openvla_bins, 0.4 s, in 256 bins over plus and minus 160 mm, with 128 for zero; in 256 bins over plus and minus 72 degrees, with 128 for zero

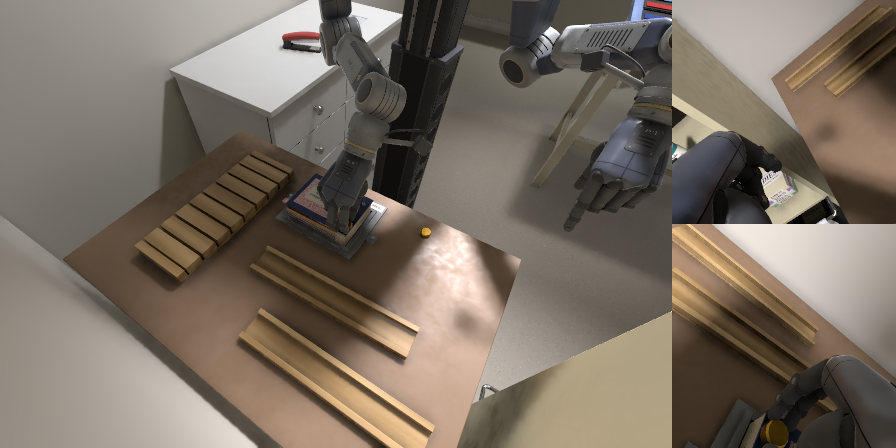R 21 -6 640, -3 64 77, -55 64 -54, 18, tips 16 30 124, 24 63 125, 6 63 125, -10 43 56, -22 42 51. L 389 -34 513, -1 61 79, 55 -66 51, 63, tips 15 7 124, 15 -99 126, 6 -44 74, -10 -40 66, -21 -39 59. Base. Camera 571, 1 -61 -79

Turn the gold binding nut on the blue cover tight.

128 128 128 127 176 190 7 128 129 128 128 128 128 128 128 128 128 128 128 128 128 128 128 128 128 128 128 128 167 128 128 128 128 128 128 128 128 128 128 128 128 128 128 128 128 128 128
